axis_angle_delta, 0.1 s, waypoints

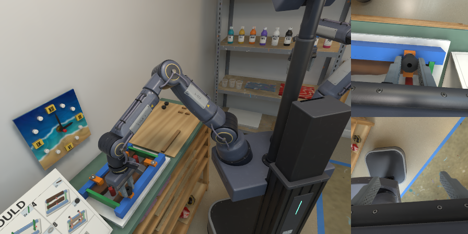R 312 -317 1136, 0 0 -100, 0 -100 0, 110. L -77 633 953, 0 -1 -100, -77 63 0, 29. Base. Camera -591 507 1591, 82 -12 -56, -20 -98 -7

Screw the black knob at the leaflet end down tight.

right position: 0.0 0.0 0.0
left position: 0.0 0.0 0.0; rotation: 0.00 0.00 -1.00 30.2; gripper: 0.0
base: 0.0 0.0 0.0
